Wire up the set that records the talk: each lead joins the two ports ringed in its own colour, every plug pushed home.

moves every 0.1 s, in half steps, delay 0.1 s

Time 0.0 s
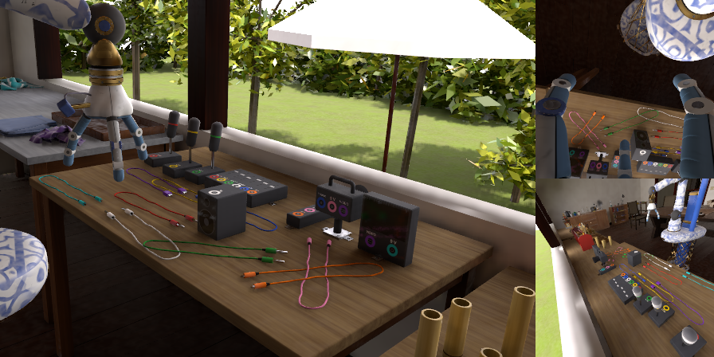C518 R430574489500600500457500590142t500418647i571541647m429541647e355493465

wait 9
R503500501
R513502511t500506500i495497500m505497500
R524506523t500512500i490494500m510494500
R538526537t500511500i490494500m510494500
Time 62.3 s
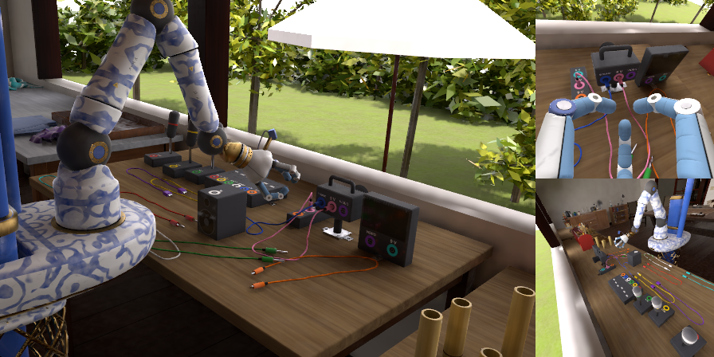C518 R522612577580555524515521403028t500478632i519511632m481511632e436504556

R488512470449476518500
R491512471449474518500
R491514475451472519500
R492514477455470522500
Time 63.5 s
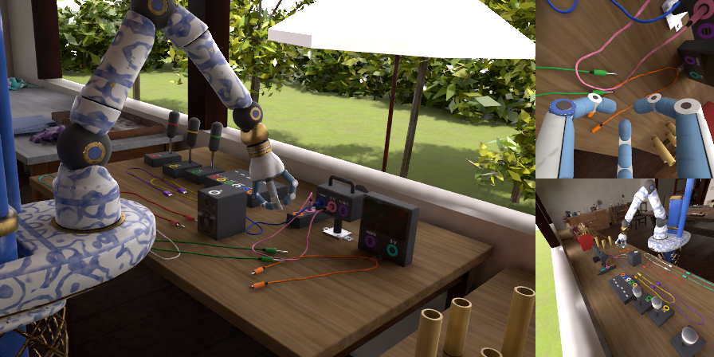C518 R515623559530595492586469459028t500478632i519511632m481511632e443504548

R492518477475458534500
R494518476478458535500
R494518476480458535500
R492518477483456536500
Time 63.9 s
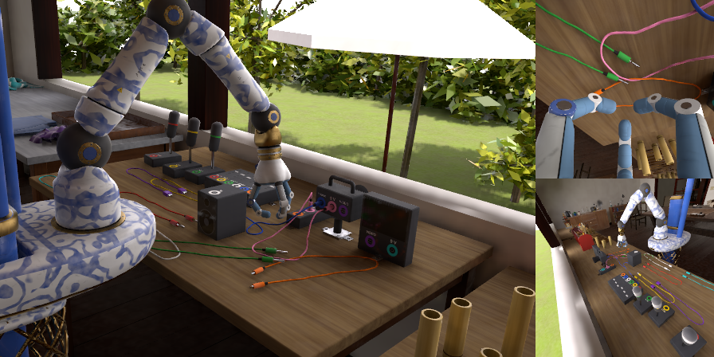C518 R513627553509598482599489493028t500478632i519511632m481511632e452509546

R492520477487456539500e549532485
R493522474489458540500
R493524474492458540500
R491526475495460541500
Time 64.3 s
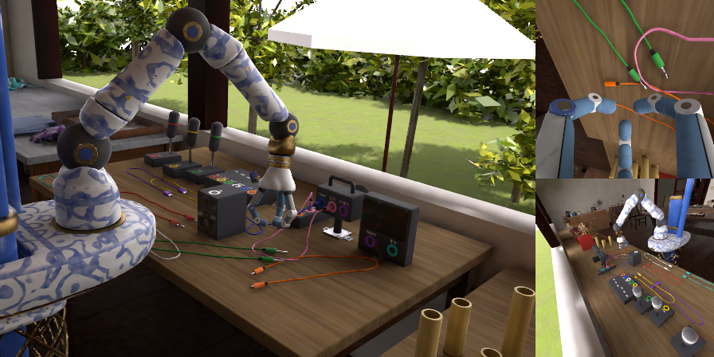C518 R511631548487595473594520527028t500478632i519511632m481511632e463517543

R492528472495460541500
R493530474498462539500
R492532477501468536500
R492534481501474531500
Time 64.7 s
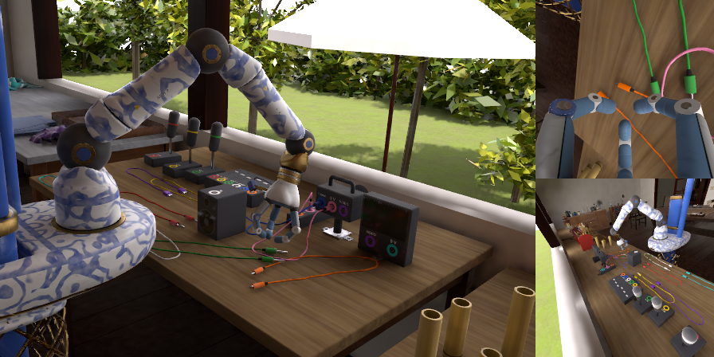C518 R509638542468588465573546550028t500478632i519511632m481511632e473527542

R494536485503480526500
R496536488502486517500
R498536492
R498528496
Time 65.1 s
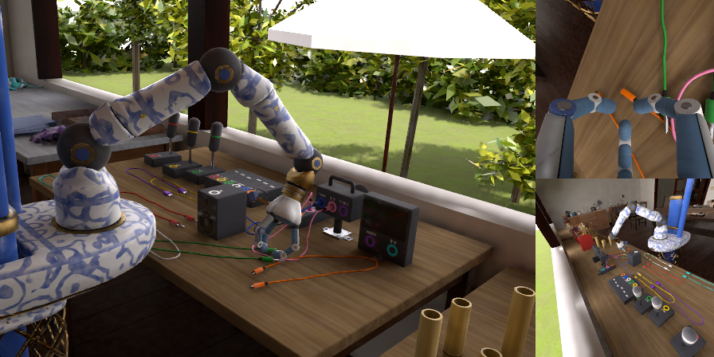C518 R507646539460584462560555558028t500478632i519511632m481511632e479536542

hold
hold
R500500500
hold
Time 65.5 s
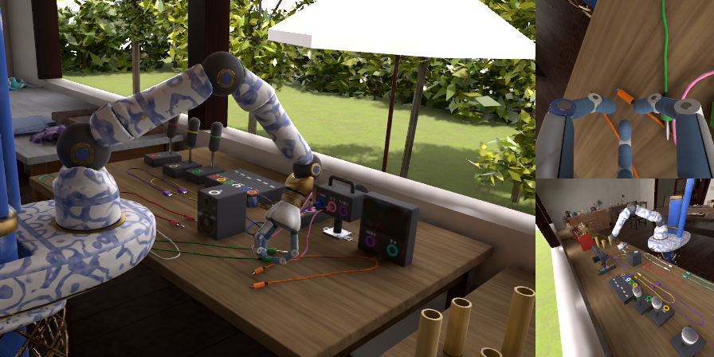C518 R507647539461584462560554558028t500478632i519511632m481511632e479537542

hold
hold
R495506498500496500500
R490516498500492500500
R490520498500492500500
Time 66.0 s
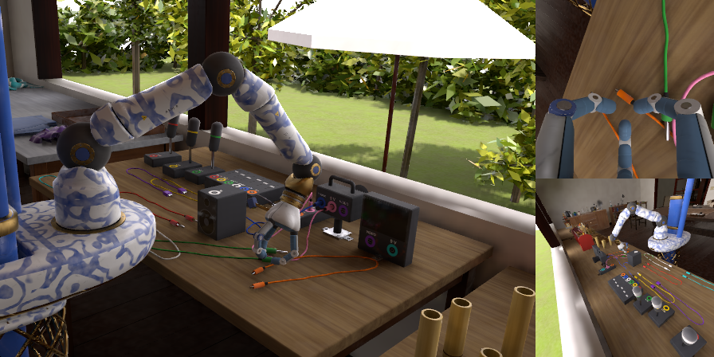C518 R507648539462584462559554559028t500478632i519511632m481511632e479537542

R489520497500492500500
R493518499
R496514500500498500500
R498514501
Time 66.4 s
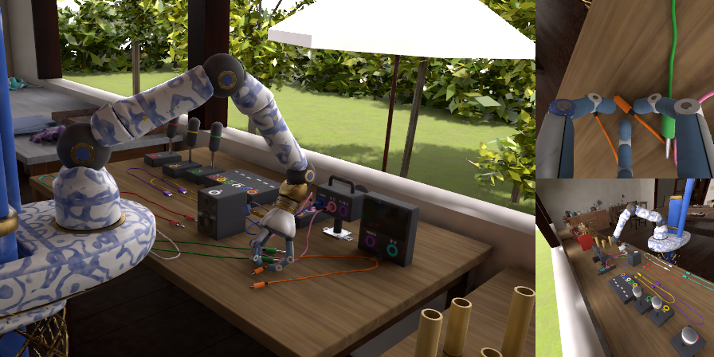C518 R505653538463584460556554562028t500478632i519511632m481511632e480538543

R500514500
Ri500501501
hold
Ri499503502m500503502
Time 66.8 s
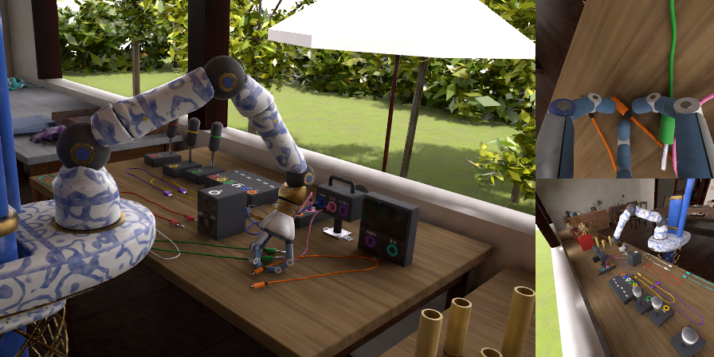C518 R505654539464584460557554563026t500478632i519508632m482509631e480539543

Ri499504502
hold
R496506497i499505502m500504502
R495506496t500503500i497502501m502502501
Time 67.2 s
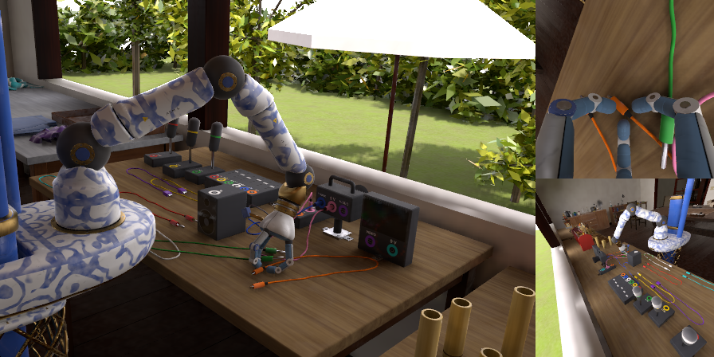C518 R505654539464584460557554563026t500478632i519508632m482509632e480538543

Rt500505500i495500501m504499501
Rt500505500
Rt500504500i496499500m504499500
Rt500504500i495499500m505499500
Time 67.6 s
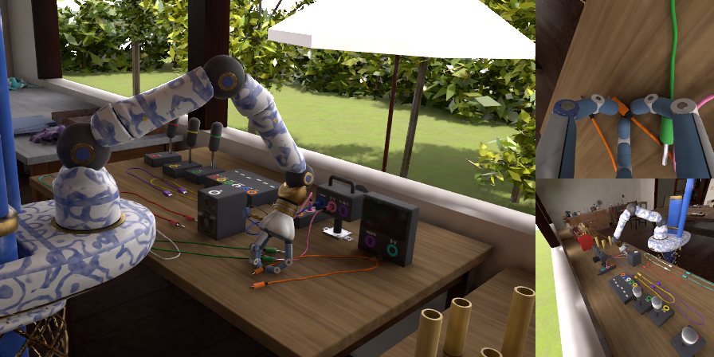C518 R505654539464584460557554563018t500483632i515507632m484507632e480538543

Rt500504500m505499500
Rt500499500i496499500
Ri496499500m504498500
Ri496498500m500501500
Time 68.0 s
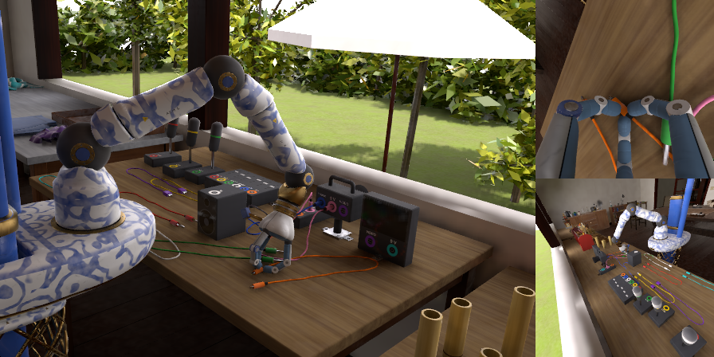C518 R505654538464584460557554562011t500485632i511505632m488506632e480539543

Ri496499500
Rt500503499i497500498m504499498
Rt500504498i497500497m505499497
R499502498i497499497m506498497
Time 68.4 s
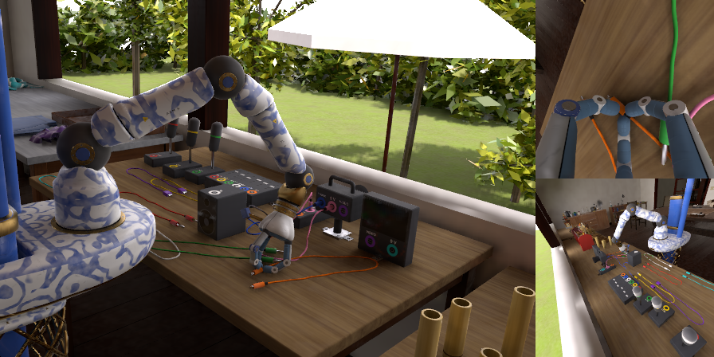C518 R505654538464584460557554562010t500484632i509504632m489505632e480539543

R499492498
R499478498i496499498
R497466499t500501500i495498497
R500464500i494498496m505498497
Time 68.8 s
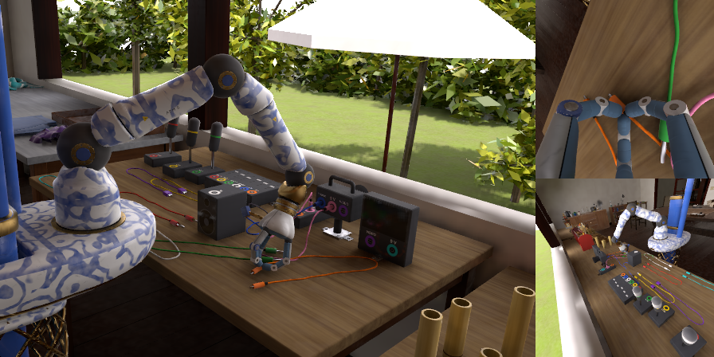C518 R504651538463584460556554562007t500487630i509504632m490504631e478536543

R500468500t500502500i493498496m506498497
R500474500t500502499i493497495m507497496
R500486500t500503499i492497494m508497495
Rt500504498i491496494m509496494
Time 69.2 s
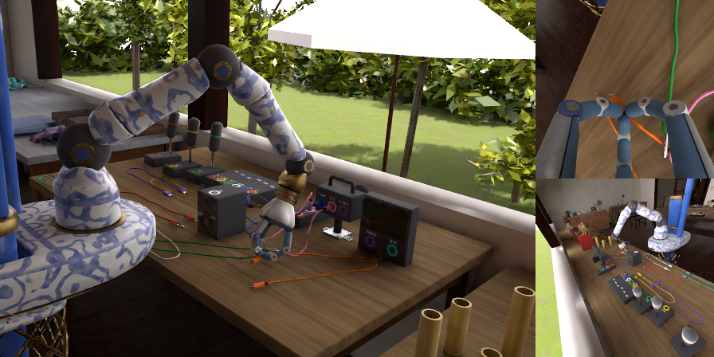C518 R504645538464584460556554562006t500488630i509504632m491504632e476532542

Rt500505498i490496493m510496493
Ri489495492m511495492
Rt500503499
R500496500i488496492
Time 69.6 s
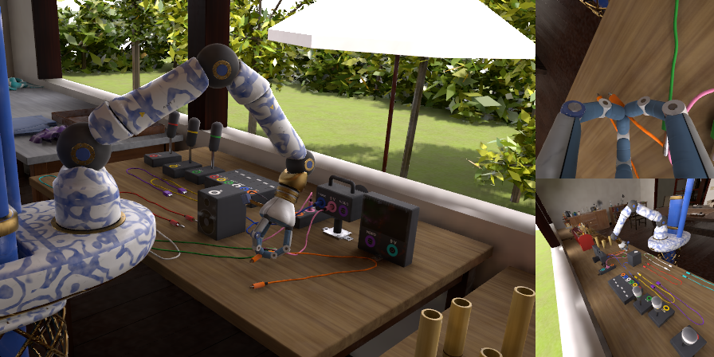C518 R504645538463584460556554562002t500492629i509503632m491503632e476532542

R501482506499500498500m511496492
R502466512500502496500t500503499
R507458526498506488500m512496492
R514456538496510480500
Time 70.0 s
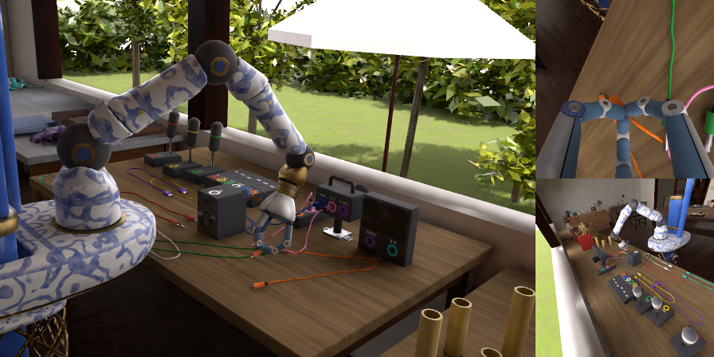C518 R505640540465585460559553561002t500492629i509503632m491503632e473528543

R519458553494514472500
R522462563495518464500
R524464571497522456500
R524468575498524449500
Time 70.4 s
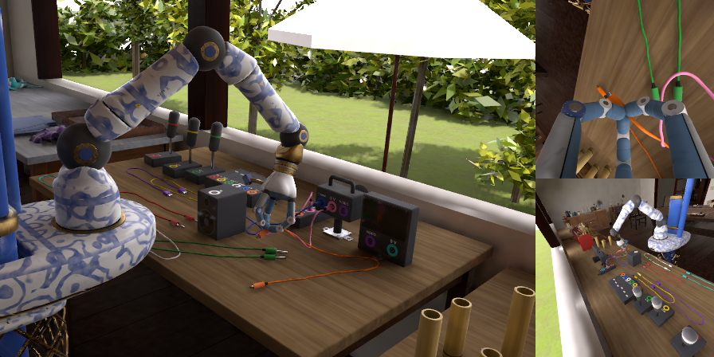C518 R510631553482590460577538551002t500492629i509503632m491503632e465521550

R524472575501526447500e455474535
R524474574505528445500
R523476572510528447500
R523478572513526448500
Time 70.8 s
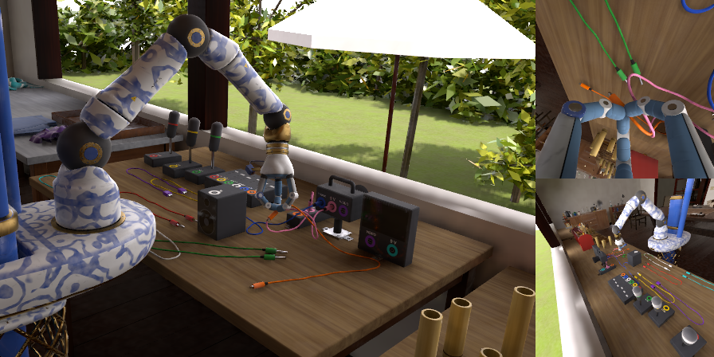C518 R516625569511592462594502533002t500492629i509503632m491503632e454516559

R524478571515526447500
R523478572517526448500
R522478575521524450500
R525478577524524451500
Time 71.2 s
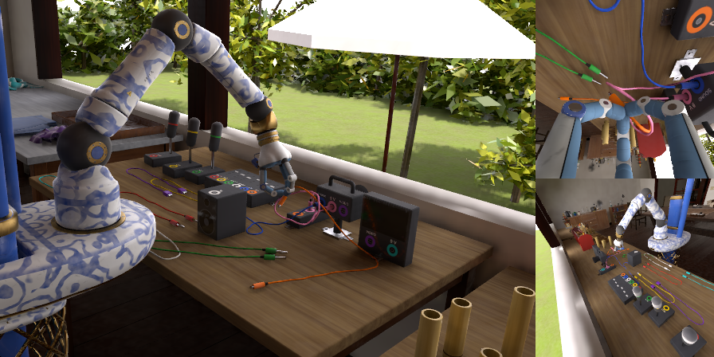C518 R522620586539586468592463511002t500492629i509503632m491503632e444516569

R527480581526522452500
R528486582527518456500
R529502580523514463500
R527526572519510472500
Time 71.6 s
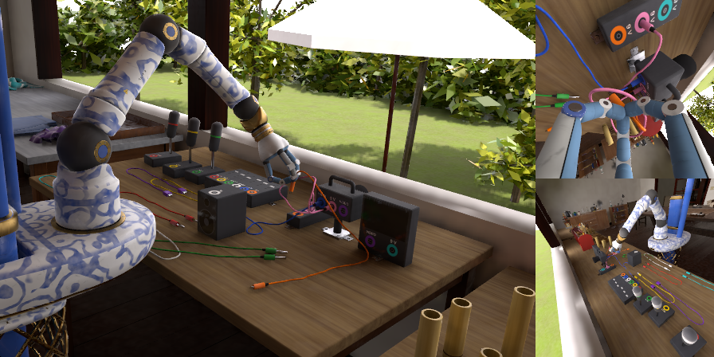C518 R528616604562575476574435487002t500492629i509503632m491503632e436523581

R519554553512506484500
R513570532
R508564514499498498500
R504546503
